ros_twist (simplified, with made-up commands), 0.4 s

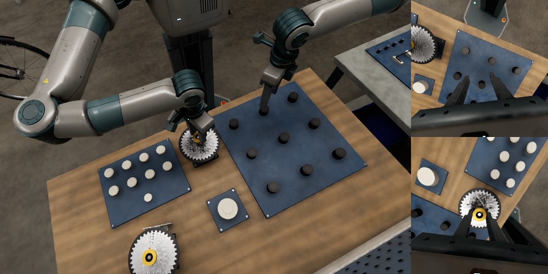R 478 -134 147, 0 0 -100, -91 -41 0, 39. L 454 136 203, 1 0 -100, -58 82 0, 61. Base. Camera 797 -178 799, -42 9 -90, 33 94 -6

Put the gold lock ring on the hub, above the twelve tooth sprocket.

right_twist: {linear: {x: 0.000, y: 0.000, z: 0.000}, angular: {x: 0.00, y: 0.00, z: -0.05}}
right_gripper: {position: 0.029}
left_twist: {linear: {x: 0.000, y: 0.000, z: 0.000}, angular: {x: 0.00, y: 0.00, z: 0.00}}
left_gripper: {position: 0.061}
cmd_vel: {linear: {x: 0.000, y: 0.000}, angular: {z: 0.000}}
